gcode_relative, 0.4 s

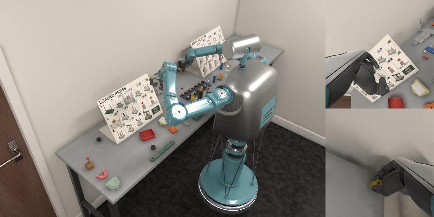R 698 -244 34, 0 0 -100, 94 -33 0, 12, tips 15 31 124, 24 57 125, 6 58 126. L 436 350 297, 0 1 -100, -100 1 0, 20, tips 17 -23 106, 17 -71 107, 7 -44 74. Base. Camera -567 1447 1388, 50 -58 -64, -75 -66 0

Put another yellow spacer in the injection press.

T1 G91 G1 X-20.1 Y16.7 Z60.5 A-0.3 B0.2 C-0.4 S0.0
T1 M100 (thumb) 0.0 1.0 -0.9
T1 M100 (index) 0.1 -1.1 -0.8
T1 M100 (middle) -0.1 -1.5 -1.0
T2 G91 G1 X0.0 Y0.0 Z0.0 A0.0 B0.0 C0.0 S19.5
